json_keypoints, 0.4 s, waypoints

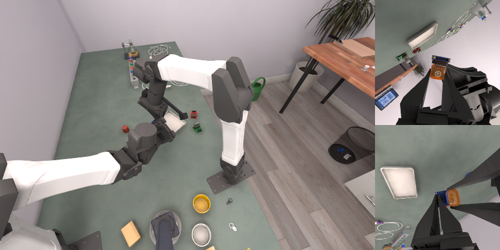R 351 -115 123, 11 29 -95, -63 76 16, 5. L 323 -97 136, 72 -64 -27, 57 32 76, 30. Camera -91 -33 640, 57 -27 -78, -43 -90 0
{"right": {"points": [338.4, -150.4, 237.3, 359.3, -124.7, 121.3, 343.6, -106.1, 125.2]}, "left": {"points": [236.5, -20.6, 169.0, 337.1, -89.1, 154.9, 308.6, -105.0, 117.1]}}

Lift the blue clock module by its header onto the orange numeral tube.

{"right": {"points": [338.5, -150.4, 237.3, 357.8, -122.9, 121.6, 345.1, -107.8, 124.8]}, "left": {"points": [239.3, -15.1, 165.0, 334.9, -88.8, 149.9, 312.0, -101.4, 119.6]}}
